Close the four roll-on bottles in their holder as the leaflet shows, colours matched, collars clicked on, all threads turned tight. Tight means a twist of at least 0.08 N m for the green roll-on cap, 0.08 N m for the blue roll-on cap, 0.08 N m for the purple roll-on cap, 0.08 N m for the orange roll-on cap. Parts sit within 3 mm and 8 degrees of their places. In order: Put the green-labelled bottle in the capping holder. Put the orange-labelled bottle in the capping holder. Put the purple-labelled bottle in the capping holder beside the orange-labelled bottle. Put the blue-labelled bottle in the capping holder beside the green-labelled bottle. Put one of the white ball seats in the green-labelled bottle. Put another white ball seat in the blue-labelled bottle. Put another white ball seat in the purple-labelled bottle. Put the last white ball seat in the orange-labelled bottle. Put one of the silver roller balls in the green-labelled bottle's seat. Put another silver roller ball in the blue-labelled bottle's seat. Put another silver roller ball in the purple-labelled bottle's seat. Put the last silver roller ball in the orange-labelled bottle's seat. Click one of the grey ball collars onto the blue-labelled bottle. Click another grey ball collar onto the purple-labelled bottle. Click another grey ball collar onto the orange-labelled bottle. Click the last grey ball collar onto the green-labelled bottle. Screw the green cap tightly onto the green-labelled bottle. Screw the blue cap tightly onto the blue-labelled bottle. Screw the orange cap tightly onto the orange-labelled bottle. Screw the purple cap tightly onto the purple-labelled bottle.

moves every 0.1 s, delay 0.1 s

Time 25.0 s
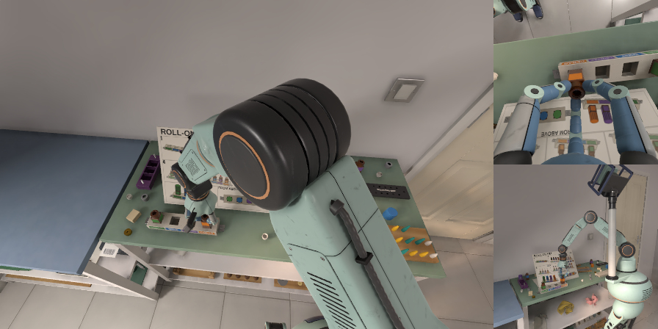C552 R466668328497600500427498568022t500483646i516511646m482510646e509540288

R500508500
R500505500
hold
hold
Rt499504498i494497497m507498497
Rt500501499i498499499m502499499
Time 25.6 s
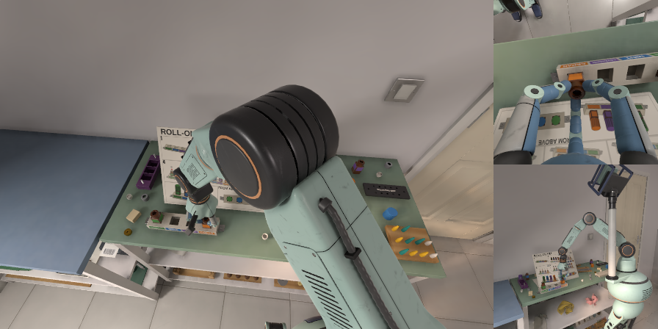C552 R466672328497600500427498568022t500483646i516511646m482510646e508542289

Rt500499500i501500500m499501500
Rt500497500i502501500m497501500
Rt500495500i504503500m496502500
Rt500487500i510505500m491505500
Rt500489500i508503500m494504500
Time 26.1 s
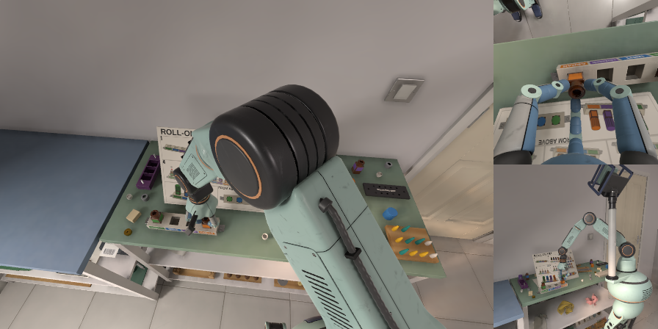C552 R466672328497600500427498568030t500479646i520513646m479512647e508542289

hold
hold
hold
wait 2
R502486500
R507472500
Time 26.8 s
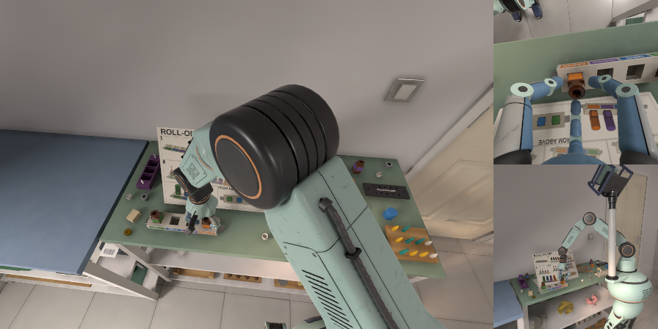C552 R466672328497600500427498568046t500469646i527515646m473516647e508542289

R524470501
R541478502
R550487502499499500500
R552496502499498499500
R553499502
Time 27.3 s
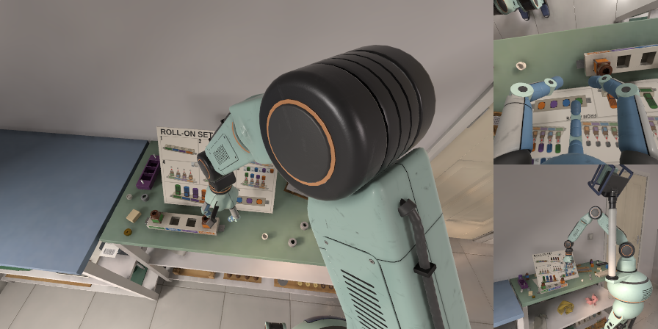C552 R485660329496600500426497567046t500469646i527515646m473516647e520531285

R553499502500499499500
R554500504500498499500
R553500506
R552500510500499499500
R551500512500499499500
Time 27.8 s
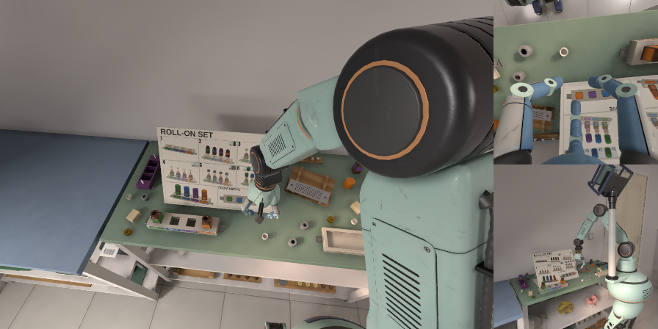C552 R514659331497600500424498565046t500469646i527515646m473516647e535526285

R551500515500498499500
R550500518
R549501520500499499500
R548501521500499499500
R548500522501498499500
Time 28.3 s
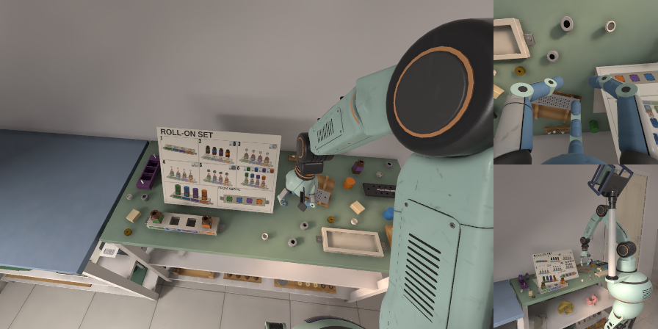C552 R543660341497600499423498563046t500469646i527515646m473516647e549527289

R547500523
R547501524500499499500
R547501527500499499500
R544501529500498499500
R543501531
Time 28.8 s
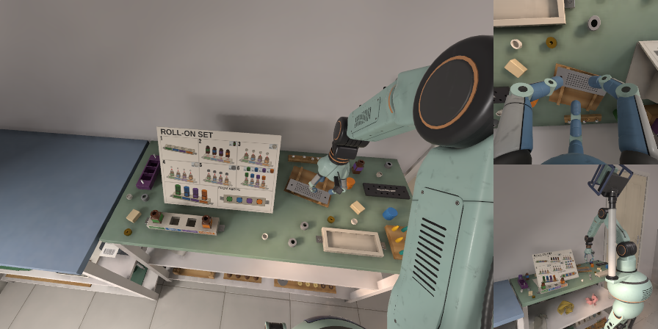C552 R569660355498600499421499561046t500469646i527515646m473516647e561532296

R544501532501499499500
R543502533501499499500
R543502533501498499500
R543502533
R542501533501499499500
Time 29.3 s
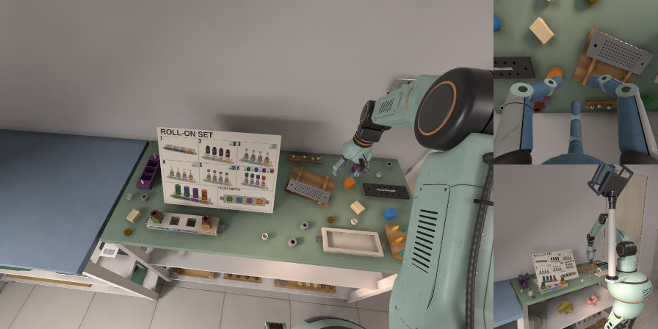C552 R593660373499600499419499558046t500469646i527515646m473516647e573545305

R542502533501498499500
R542504533
R540507531501499499500
R530512523
R517515513
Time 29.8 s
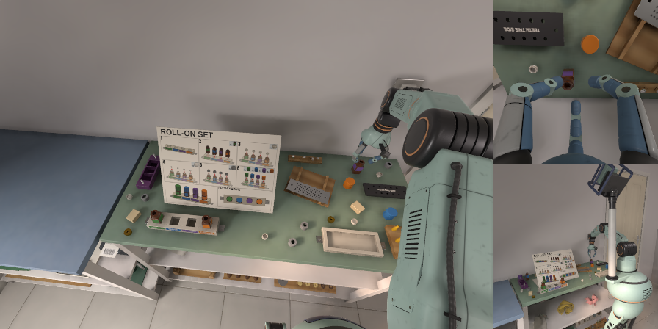C552 R615663390499600500417500556046t500469646i527515646m473516647e585567313

R507510506
hold
hold
hold
hold
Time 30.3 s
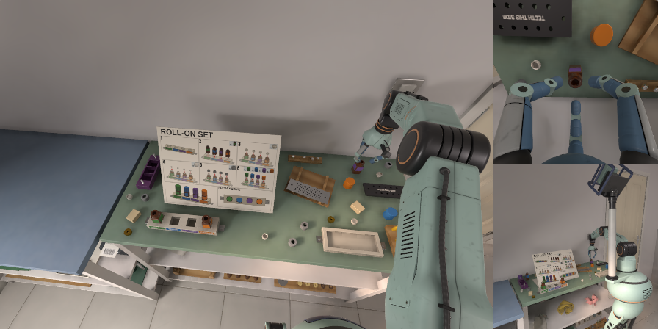C552 R618666392500600500417500556046t500469646i527515646m473516647e587575316

R500509501
R501517501
R501519501
R500516500
R500509500
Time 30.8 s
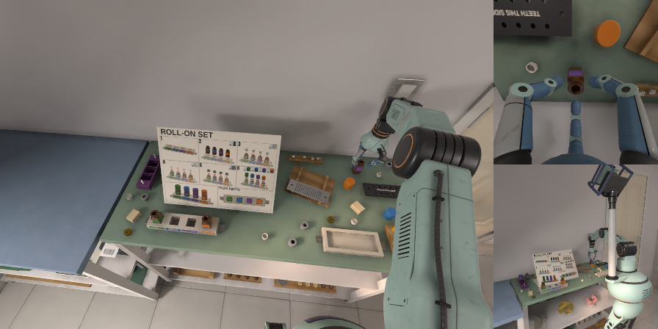C552 R619673392500600500417500556046t500469646i527515646m473516647e588579316

hold
hold
R500500500t500504500i496498500m504497500
hold
Rt500504500i496498500m504497500
Rt500504500i496498500m505498500
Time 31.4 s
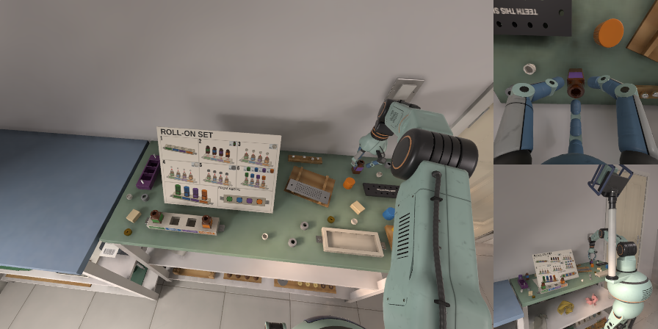C552 R619674392500600500417500556040t500472646i525514646m476514647e588581317

Rt500504500i496498500m504498500
Rt500504500i496498500m504498500
Rt500504500i496497500m504497500
Rt500504500i496497500m504497500
Rt500504500i496497500m504497500
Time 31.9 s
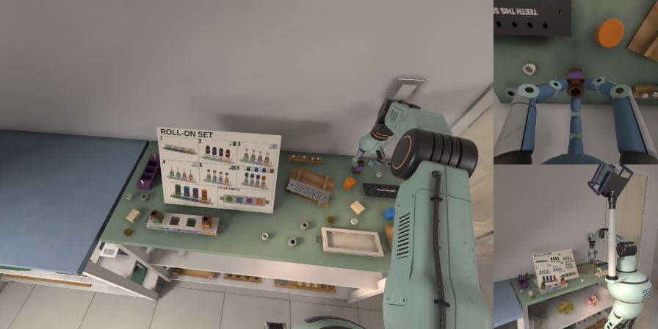C552 R619674392500600500417500556028t500478646i519511646m481511647e588581317

Rt500499500i500499500m505498500
Rt500502499i497498498m503499498
Rt500505498i492495496m507496496
R500499500t500506498
R500493500i493497498m504497498
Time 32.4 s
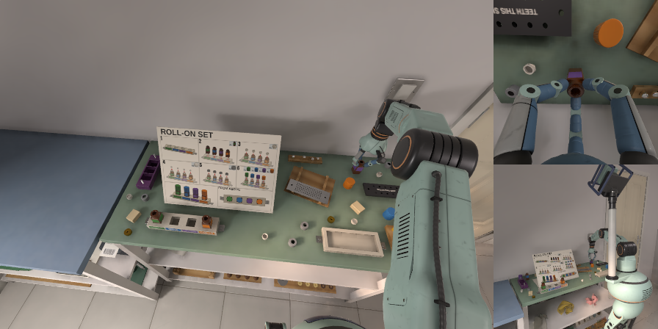C552 R619674392500600500417500556024t500479646i518510647m484509646e588581317

R500487500t500504498
R500483500
R500483500t500505498i494496497m505497498
R500489500i493495496m506497497
Rt500506498m507496497
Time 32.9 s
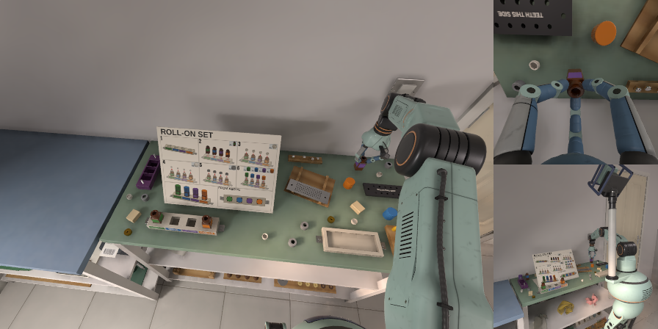C552 R619668393500600501417500556023t500479646i517510647m484509646e588577316

hold
hold
R488494494
R474489487
R464484481
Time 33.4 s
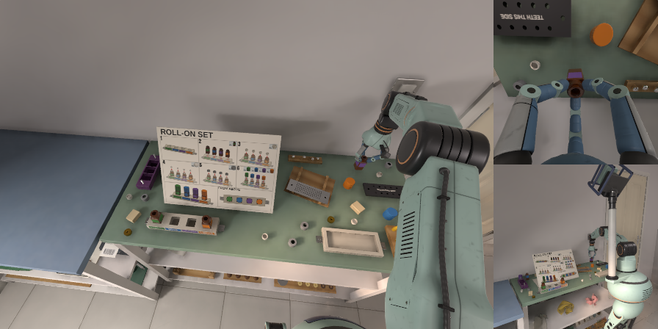C552 R616666391500600500417500556023t500479646i517510646m484509646e586573315

R458483479
R456482478499501500500
R456482478
R456481478
R456482478
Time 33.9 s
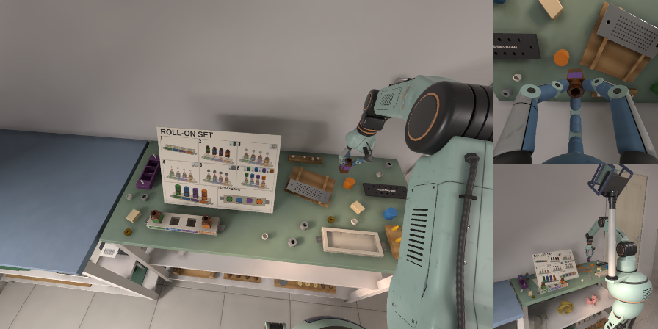C552 R594657380500600501418500557023t500479646i517510646m484509646e574549308

R456482478
R456481478499501500500i493494497
R456481478
R457482479
R455482478
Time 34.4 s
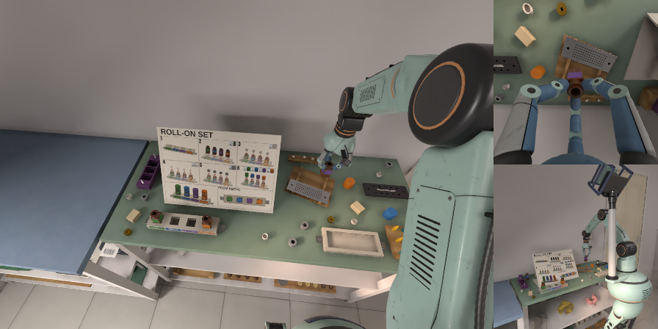C552 R570647368501600501419500558023t500479646i518509647m484509646e562534297

R455482478499501501500
R455483479
R454485480
R453487481
R452490483500501500500
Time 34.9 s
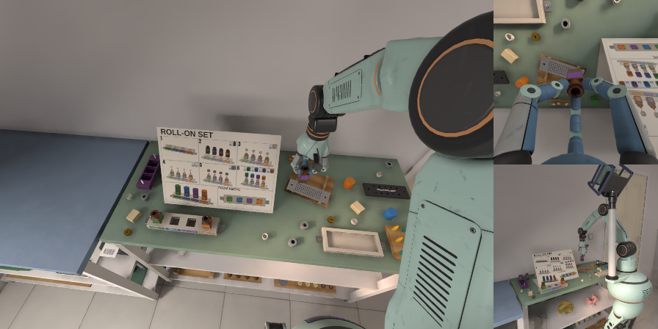C552 R545638356500600500419500559023t500479646i518509647m484509646e551524286

R451494486
R450496487i492496496m506496497
R450498488
R450500488499501501500
R449500488
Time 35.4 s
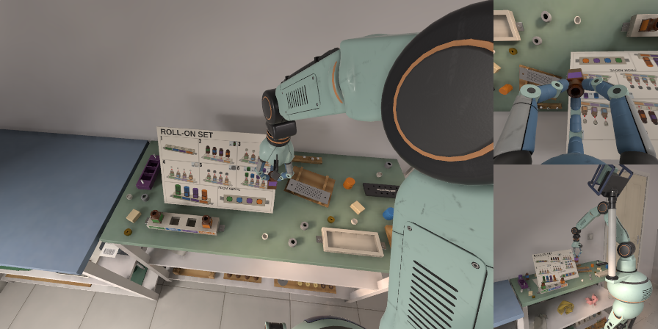C552 R518635347501600501420500560023t500479646i518509646m484509646e541521280

R449500488
R449500489
R449500489500501500500
R450502489
R450507488
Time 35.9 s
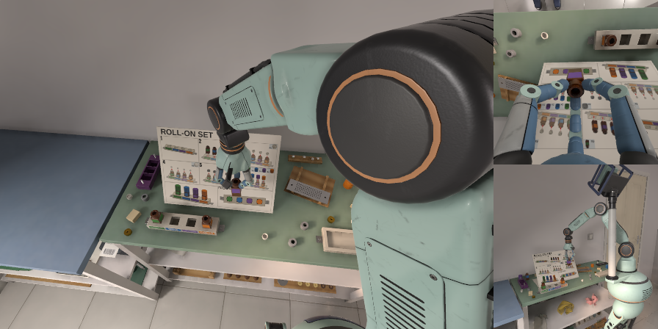C552 R489635341501600500421501561023t500479646i517509646m484508646e529524280

R452513488
R455520488
R458528489500501501500
R463533490
R467537490
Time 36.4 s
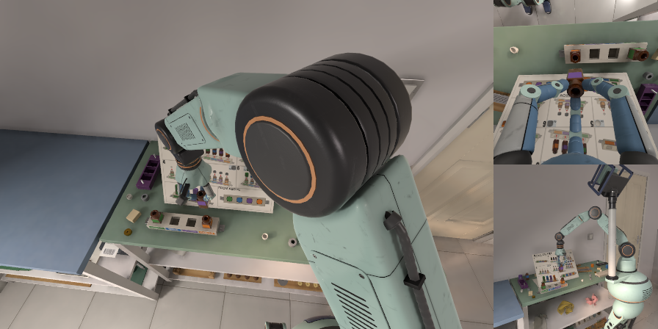C552 R463644334501600500421501562023t500479646i517509646m484508646e513533282

R472537492
R482534494
R492526498
R497515499
hold
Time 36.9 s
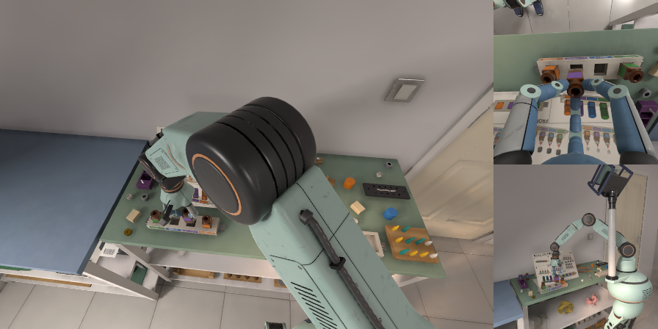C552 R451661330501600500421501562023t500479646i517509646m484508646e502545286

hold
hold
R501504501499503500500
R501508502497504500500t500507497i493495496m505496497
R500509502498503500500
